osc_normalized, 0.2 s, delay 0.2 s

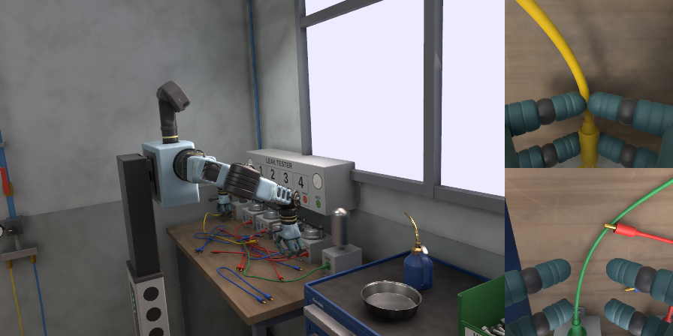R 354 -357 104, -1 0 -100, 1 100 0, 23, tips 19 -20 109, 19 20 109, -19 20 109, -19 -20 109. L 446 523 24, -5 0 -100, 2 100 -1, 0, tips 19 7 107, 19 -9 107, -19 -11 107, -19 12 107. Base. Camera -317 -1503 674, 42 89 -17, 89 -44 -7

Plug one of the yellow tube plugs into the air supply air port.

[0.000, 0.000, 0.000, 0.000, 0.000, 0.000, 0.58, 0.000, 0.000, 0.000, 0.000, 0.000, 0.000, 0.000, 0.000, 0.000, 0.000, 0.000, 0.000, 0.000, 0.000, 0.000, 0.000, 0.000, 0.000, 1.00, 0.000, 0.000, 0.000, 0.000, 0.000, 0.000, 0.000, 0.000, 0.000, 0.000, 0.000, 0.000, 0.000, 0.000, 0.000]
